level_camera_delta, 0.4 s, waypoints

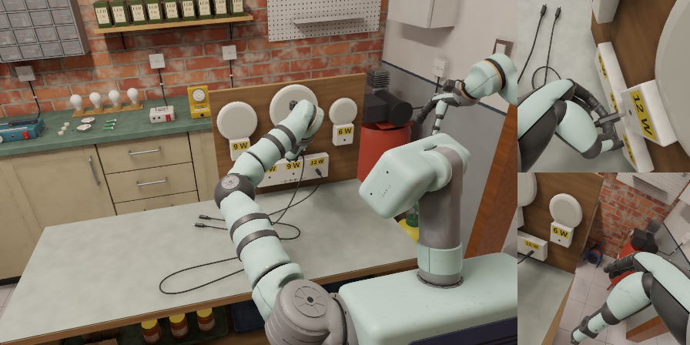R 422 399 898, -38 93 0, 0 0 100, 81, tips 13 -10 103, 18 89 104, 3 90 105. L 98 511 1000, 40 56 72, 69 -71 17, 2, tips 15 -27 90, 15 -46 92, 5 -38 52. Base. Camera 677, -3 50 87, 100 6 0

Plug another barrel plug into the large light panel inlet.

R500500500 L500500504499500499498t502493497i501508495m500500500
